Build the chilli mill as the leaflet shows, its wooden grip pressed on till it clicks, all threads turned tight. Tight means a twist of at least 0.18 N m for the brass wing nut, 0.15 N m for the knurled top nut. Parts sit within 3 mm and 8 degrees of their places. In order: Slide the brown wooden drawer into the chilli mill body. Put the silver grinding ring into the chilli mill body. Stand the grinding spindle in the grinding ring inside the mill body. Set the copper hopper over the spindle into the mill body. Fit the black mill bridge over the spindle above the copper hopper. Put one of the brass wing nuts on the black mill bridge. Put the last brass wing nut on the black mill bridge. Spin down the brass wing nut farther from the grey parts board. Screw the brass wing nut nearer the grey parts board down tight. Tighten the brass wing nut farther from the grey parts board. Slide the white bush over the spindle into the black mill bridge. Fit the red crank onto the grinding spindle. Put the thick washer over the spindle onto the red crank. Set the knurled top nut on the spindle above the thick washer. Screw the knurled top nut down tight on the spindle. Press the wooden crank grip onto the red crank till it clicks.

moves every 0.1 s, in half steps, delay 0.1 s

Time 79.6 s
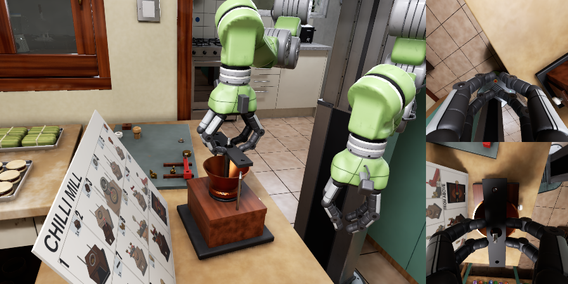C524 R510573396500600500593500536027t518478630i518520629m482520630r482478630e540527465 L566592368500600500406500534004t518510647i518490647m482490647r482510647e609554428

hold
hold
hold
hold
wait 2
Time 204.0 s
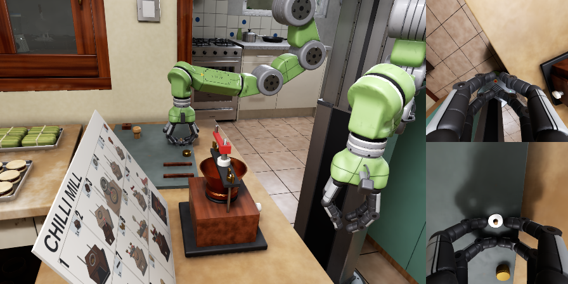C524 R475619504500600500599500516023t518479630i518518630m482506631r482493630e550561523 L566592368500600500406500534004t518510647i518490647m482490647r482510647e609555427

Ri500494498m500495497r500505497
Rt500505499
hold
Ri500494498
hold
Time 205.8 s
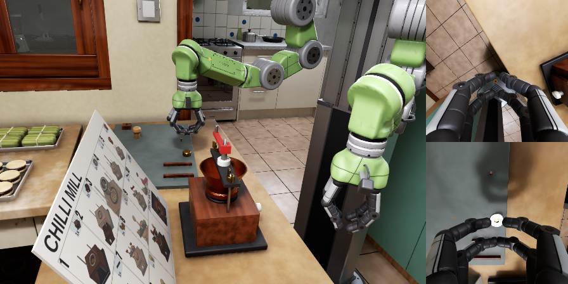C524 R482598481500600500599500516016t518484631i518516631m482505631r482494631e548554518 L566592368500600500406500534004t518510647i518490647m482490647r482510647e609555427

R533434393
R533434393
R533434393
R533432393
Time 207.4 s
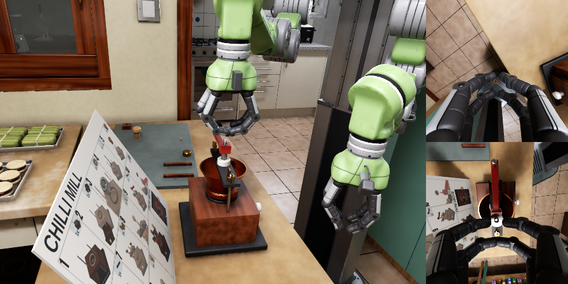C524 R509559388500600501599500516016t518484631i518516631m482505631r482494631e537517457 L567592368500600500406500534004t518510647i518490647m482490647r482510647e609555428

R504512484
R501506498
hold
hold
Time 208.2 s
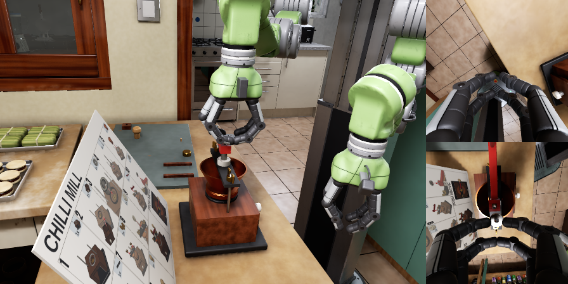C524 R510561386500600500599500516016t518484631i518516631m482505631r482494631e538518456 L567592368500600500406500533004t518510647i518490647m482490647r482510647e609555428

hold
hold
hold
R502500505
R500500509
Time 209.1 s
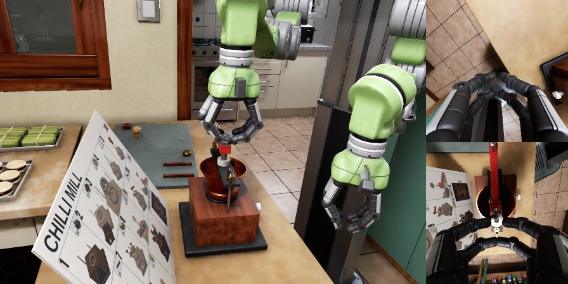C524 R509562388500600499599500516016t518484631i518516631m482505631r482494631e537519457 L566592368500600500406500534004t518510647i518490647m482490647r482510647e609555428

R498504513
R497502514
R497504514
R499504511
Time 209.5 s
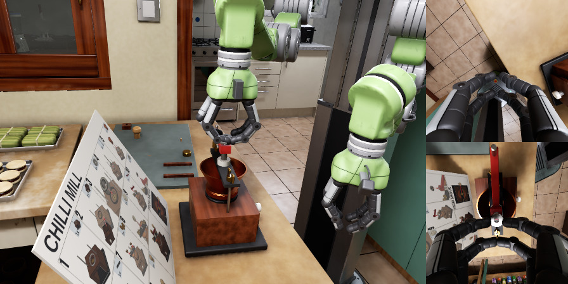C524 R508563390500600499599500516016t518484631i518516631m482505631r482494631e537521459 L567592368500600500406500534004t518510647i518490647m482490647r482510647e609555428

R499508506
R501508503
R501510503
R501510503
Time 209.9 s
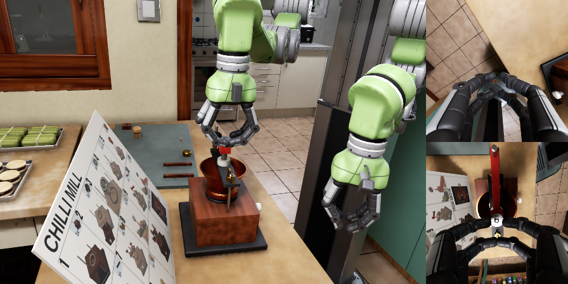C524 R508565390500600500599500516016t518484631i518516631m482505631r482494631e537523459 L566592368500600500406500534004t518510647i518490647m482490647r482510647e609555428

R500510504
R500508504
R502508505
hold
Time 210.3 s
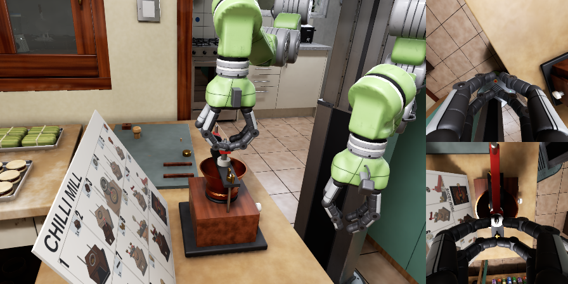C524 R508567390500600499599500516016t518484631i518516631m482505631r482494631e537524459 L566592368500600500406500533004t518510647i518490647m482490647r482510647e609555428

R503504504
R501504503
hold
R501498503
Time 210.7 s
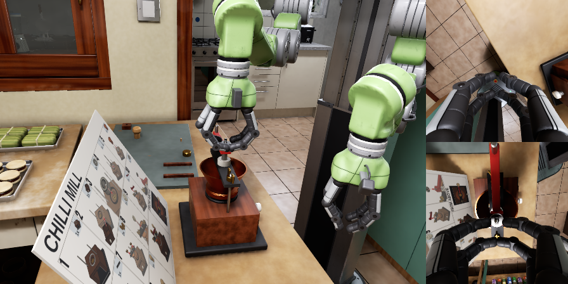C524 R508567390500600499599500516016t518484631i518516631m482505631r482494631e537524459 L567592368500600500406500534004t518510647i518490647m482490647r482510647e609555428

hold
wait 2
Rt500503498i500494497m500495497r500505497
Rt500501499i500497499m500498499r500502499
Rt500499500i500501500m500501500r500499500
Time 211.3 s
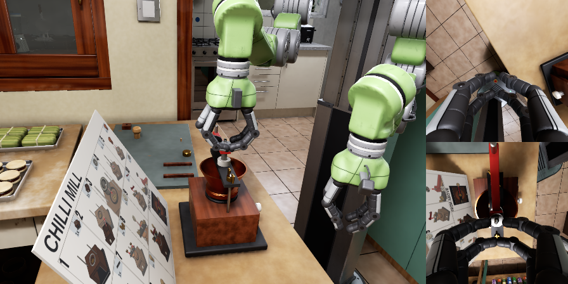C524 R508567390500600500599500516016t518484631i518516631m482506631r482494631e537524459 L567592368500600500406500534004t518510647i518490647m482490647r482510647e609555428

Rt500499500
Rt500498500i500503500m500502500r500498500
Rt500495500i500505500m500508500r500492500
R500498504t500491500i500510500m500516500r500485500
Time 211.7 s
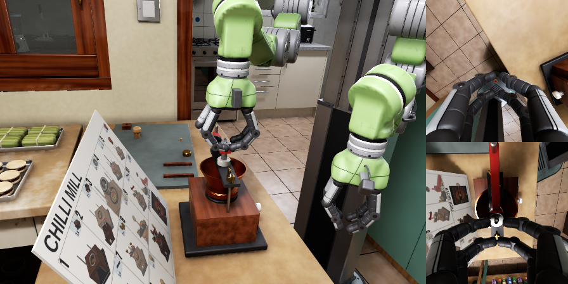C524 R508567390500600500599500516020t518482631i518518631m482508631r482492631e537524459 L566592368500600500406500534004t518510647i518490647m482490647r482510647e609555428

Rt500489500i500512500m500518500r500483500
Rt500494500i500508500
Rt500499500i500502500
Rt500501500i500498500
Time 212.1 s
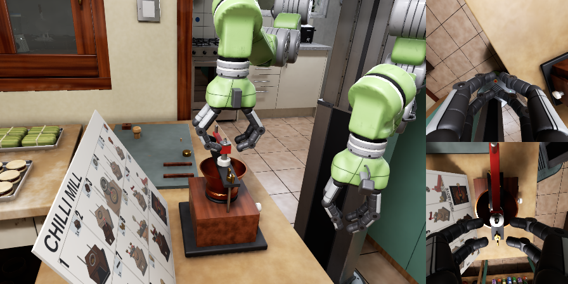C524 R508567390500600500599500516041t518472631i518529631m482524631r482476631e537524459 L567592368500600500406500533004t518510647i518490647m482490647r482510647e609555428

hold
hold
R500486509
R498470517
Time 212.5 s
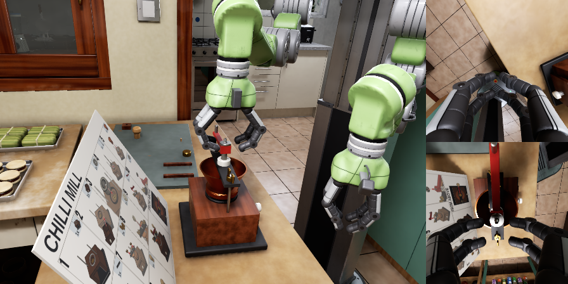C524 R508566390500600500599500516038t518473631i518527631m482527631r482473631e537524459 L566592368500600500406500534004t518510647i518490647m482490647r482510647e609555428

R488472547
R476488584
R466502613
R463506624
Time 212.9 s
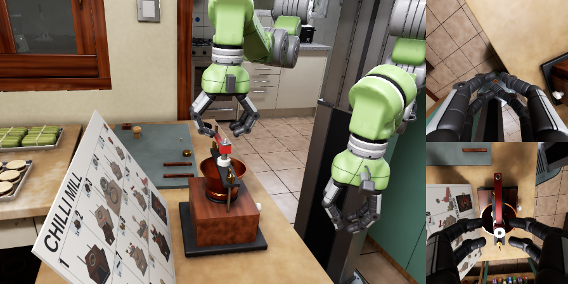C524 R504563404500600499599501516038t518473631i518527631m482527631r482473631e537526470 L567592368500600501406500533004t518510647i518490647m482490647r482510647e609554428

R462514626
R464524623
R467546615e512516584 Le499502497
R471568604e514534576
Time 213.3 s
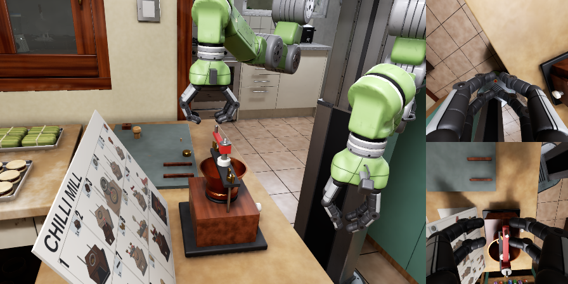C524 R496568429500600498599501516038t518473631i518527631m482527631r482473631e539531489 L566592368500600501406500534004t518510647i518490647m482490647r482510647e609555428

R472582598
R472586598
R470582597
R472586598
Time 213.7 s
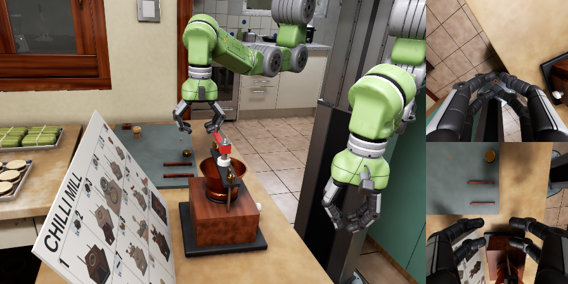C524 R491583446500600499599500516038t518473631i518527631m482527631r482473631e541540499 L566592368500600500406500534004t518510647i518490647m482490647r482510647e609555427

R473584596
R473582596
R473578590502500501500
R477574582
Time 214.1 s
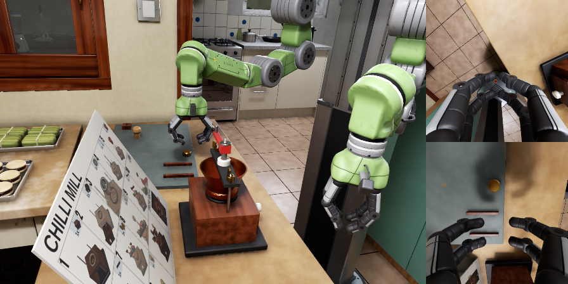C524 R484602467500600499599500516038t518473631i518527631m482527631r482473631e546553513 L566592368500600500406500534004t518510647i518490647m482490647r482510647e609555427

R484562559
R492548534
R498526513
R500510504
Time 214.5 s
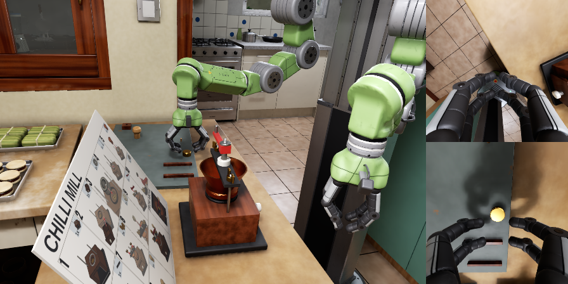C524 R482612476500600500599500516038t518473631i518527631m482527631r482473631e548557516 L566592368500600500406500534004t518510647i518490647m482490647r482510647e609555427

hold
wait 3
R502498501
R503498499
hold
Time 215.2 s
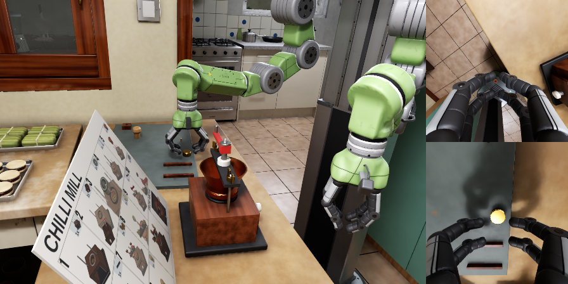C524 R482613476500600500599500516038t518473631i518527631m482527631r482473631e548557516 L566592368500600500406500534004t518510647i518490647m482490647r482510647e609555427

hold
hold
R502512505
R503524508
R502528505
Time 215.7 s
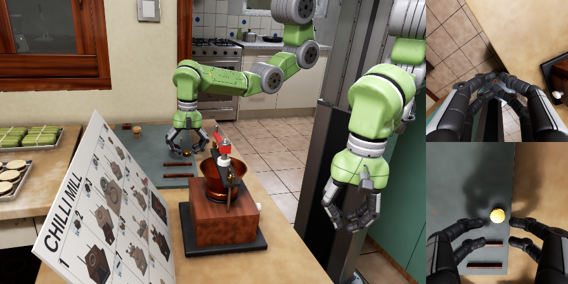C524 R482614476500600500599500516038t518473631i518527631m482527631r482473631e548558516 L566592368500600500406500534004t518510647i518490647m482490647r482510647e609555427

R502524501
R502514501
hold
R502498501500500500500
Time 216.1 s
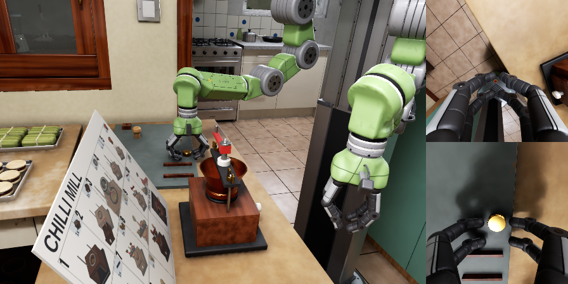C524 R482618476500600500599500516038t518473631i518527631m482527631r482473631e548560516 L566592368500600500406500534004t518510647i518490647m482490647r482510647e609555427

hold
Rt500503500i500497500m500497500r500503500
Rt500506500i500495500m500495500r500505500
R501498503502500501500i500495500m500495500r500505500
R501498503502498501500i500495500m500495500r500505500
Rt500502500i500495500m500495500r500505500
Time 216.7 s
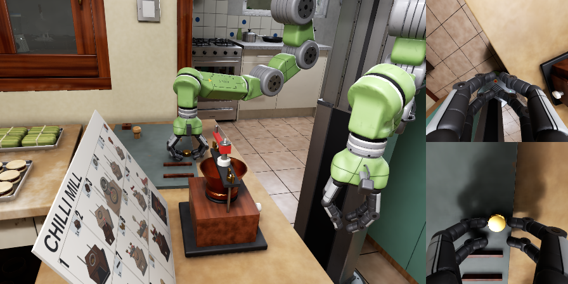C524 R482618476500600501599500516028t518478631i518522631m482522631r482478631e548560516 L566592368500600500406500534004t518510647i518490647m482490647r482510647e609555427

R502500501i500494500m500495500r500505500
Rt500497500i500500499m500495500r500505500
Rm500495500r500505500
Rm500495499r500505499
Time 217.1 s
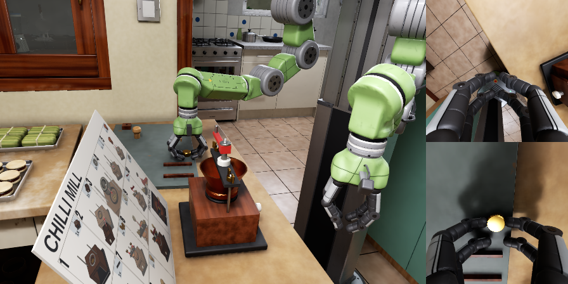C524 R482618476500600501599500517027t518477631i518520631m482516631r482484631e548560516 L566592368500600500406500534004t518510647i518490647m482490647r482510647e609555427

Rm500494500r500505500
Rm500495500r500505500
Rm500495500r500505500
Rm500495500r500505500
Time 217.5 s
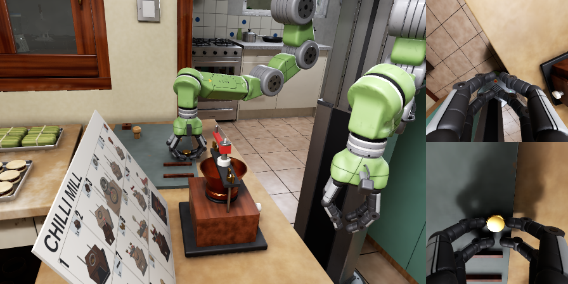C524 R482618476500600501599500517029t518476631i518520630m482511631r482489631e548560516 L566592368500600500406500534004t518510647i518490647m482490647r482510647e609555427

Rm500495500r500505500
Rt500506498i500497499m500497498r500502498
R502498501500502500500t500510497i500491497m500493495r500507495
Rt500504500i500496501m500497500r500503500
